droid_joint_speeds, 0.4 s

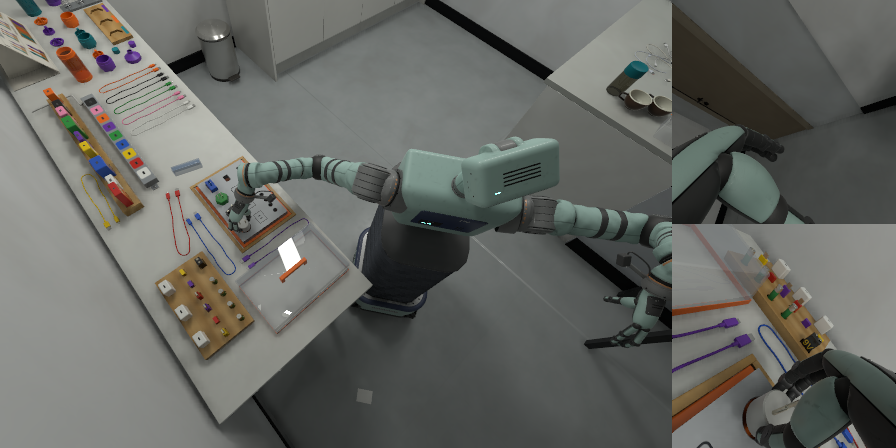R joints -24 34 73 114 97 -104 23, 186 -638 53, -1 0 -100, 88 -47 0, 30, tips 12 15 104, 20 57 105, 4 58 105. L joints -12 93 72 127 139 -117 78, 352 370 306, 0 0 -100, -100 0 0, 81, tips 13 10 103, 18 -89 104, 3 -90 105. Torso joints 165. Base. Camera 591 -296 1019, -44 -3 -90, -18 98 6

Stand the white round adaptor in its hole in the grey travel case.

[0.05, -0.06, -0.05, -0.02, -0.09, 0.02, -0.06, 0.81, 0.000, 0.000, 0.000, 0.000, 0.000, 0.000, 0.000, 0.000, 0.000, 0.00, 0.00, -0.01, 0.00, -0.01, 0.00, 0.00, 0.00, 0.000, 0.000, 0.000, 0.000, 0.000, 0.000, 0.000, 0.000, 0.000, 0.001, 0.000, 0.000, 0.000]
